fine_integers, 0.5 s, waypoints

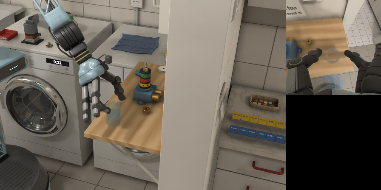R 827 15 1064, 64 1 -77, 2 -100 0, 70, tips 0 -48 174, 30 124 157, 0 46 177, -30 123 158. Base. Camera 1459 -909 1799, -41 74 -53, 87 50 2
82686,1480,106395,-29483,-212,-10639,7030,0,-4776,17449,3035,12449,15690,0,4584,17678,-3034,12349,15812,0,0,0

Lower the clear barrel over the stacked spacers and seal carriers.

82499,1709,101923,-29401,-189,-10715,7010,0,-4840,17473,3034,12436,15710,0,4529,17656,-3034,12593,15636,5,0,-1
